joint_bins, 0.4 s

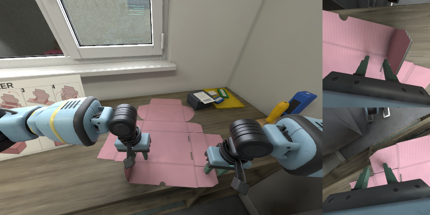R joints 120 52 -94 131 83 -81 80, 399 -184 15, 1 9 -100, 2 100 9, 40. L joints 122 34 -95 116 86 -81 81, 444 97 17, 0 -8 -100, 3 100 -8, 40. Torso joints 291. Base. Camera 233 3 443, 78 3 -63, 3 -100 0

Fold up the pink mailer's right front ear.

133 118 123 127 128 130 135 93 128 128 128 128 128 128 128 94 128 128 128 128
